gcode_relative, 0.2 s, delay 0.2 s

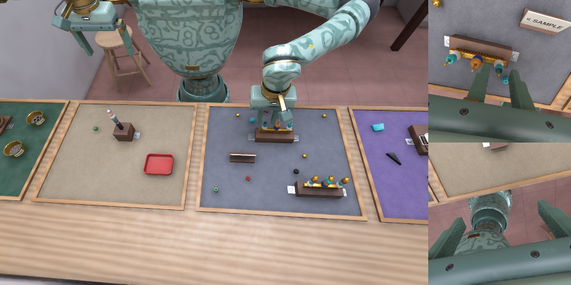R 373 -175 258, 0 0 -100, 0 -100 0, 110. L 490 273 109, 0 0 -100, -1 -100 0, 30. Base. Camera 881 167 657, -49 -7 -87, -6 100 -5

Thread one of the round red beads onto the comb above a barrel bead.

T2 G91 G1 X36.6 Y-11.1 Z-3.9 A0.0 B0.0 C0.0 S30.3
